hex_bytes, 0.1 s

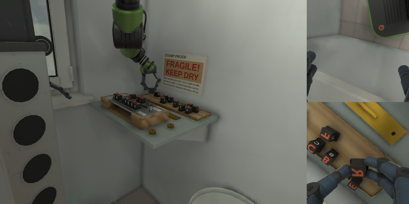R 3 236 966, 22 97 -1, -97 22 8, 20, tips 0 -18 145, 12 19 147, -12 18 146. L -419 257 697, 24 94 25, -65 34 -67, 126, tips 0 75 145, 12 -74 147, -12 -74 147. Base. Camera 309, 1 31 95, 100 -4 0

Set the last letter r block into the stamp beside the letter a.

800800800800800800F52800800800800800800800800800800800800800800800000800800800800800800800800800800800800
